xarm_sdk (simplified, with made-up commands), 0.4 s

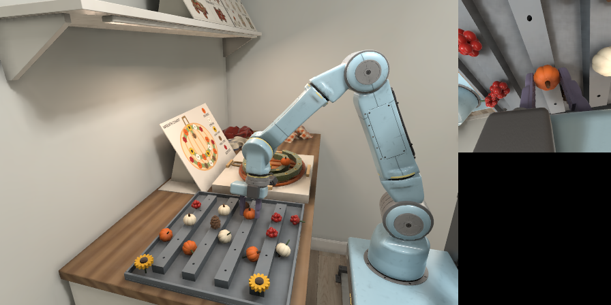R 462 86 906, 2 21 -98, 99 -12 0, 35. Base. Camera 291 802 1363, 30 -89 -34, -95 -31 -4
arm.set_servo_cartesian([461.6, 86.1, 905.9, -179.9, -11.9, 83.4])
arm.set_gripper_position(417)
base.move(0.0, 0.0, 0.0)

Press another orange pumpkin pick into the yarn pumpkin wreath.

arm.set_servo_cartesian([461.6, 86.0, 918.9, -179.9, -11.9, 83.3])
arm.set_gripper_position(2)
base.move(0.0, -0.2, 0.0)
